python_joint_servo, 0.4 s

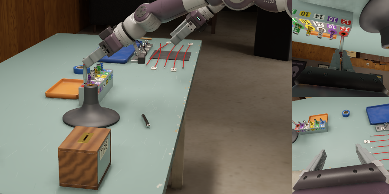R joints 22 19 23 111 -50 -23 -150, 534 -311 978, 71 3 -70, 4 -100 0, 94. L joints -18 70 3 43 140 -16 -133, 777 -6 956, 78 -7 -62, 8 100 0, 11. Torso joints 690. Camera 482 1337 1296, 9 -95 -31, -100 -10 2
right.servo_j([0.387, 0.323, 0.398, 1.935, -0.877, -0.393, -2.618])
right.gripper.move(0.094)
left.servo_j([-0.320, 1.214, 0.052, 0.759, 2.448, -0.288, -2.317])
left.gripper.move(0.011)
torso.move(0.690)

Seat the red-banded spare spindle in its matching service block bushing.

left.servo_j([-0.319, 1.240, 0.077, 0.732, 2.394, -0.269, -2.262])
left.gripper.move(0.000)
